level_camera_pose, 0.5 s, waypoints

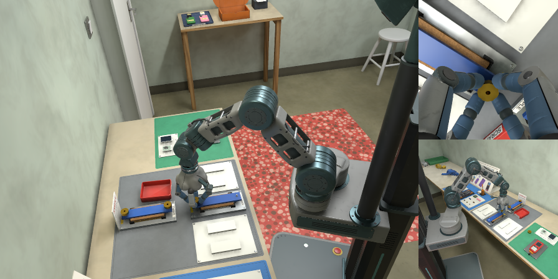R -128 951 850, 0 100 0, -100 0 5, 22, tips 0 -21 157, 21 0 156, 0 20 156, -21 0 157. Base. Camera 1004, -5 62 78, 100 8 0
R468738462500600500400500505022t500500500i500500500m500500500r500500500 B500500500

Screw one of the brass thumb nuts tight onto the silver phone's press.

R468738462499600500462500593008t500511495i485500492m500485492r517500491
